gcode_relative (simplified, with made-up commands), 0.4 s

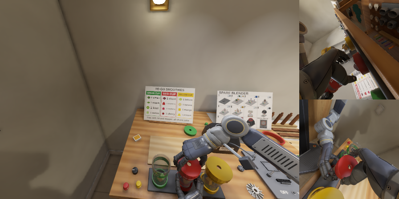R 361 -140 165, -1 -1 -100, -14 99 0, 83, tips 14 0 125, 25 97 125, 6 99 125, -10 40 61, -21 40 55. L 357 -139 66, 98 1 -18, -1 100 1, 57, tips 15 -10 125, 20 -81 125, 4 -83 125, -13 -84 121, -28 -85 109. Base. Camera 122 7 613, 86 8 -50, 9 -100 0

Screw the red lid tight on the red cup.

T1 G91 G1 X-0.1 Y0.2 Z-0.5 A-0.2 B-0.1 C-40.7 S68.7
T1 M100 (thumb) 0.9 0.2 -0.5
T1 M100 (ring) -0.4 0.4 -3.0
T1 M100 (little) -0.2 0.2 -1.2
T2 G91 G1 X0.0 Y0.0 Z0.0 A0.0 B0.0 C0.0 S42.4
T2 M100 (thumb) -1.2 0.1 -0.1
T2 M100 (little) -1.0 0.2 0.5
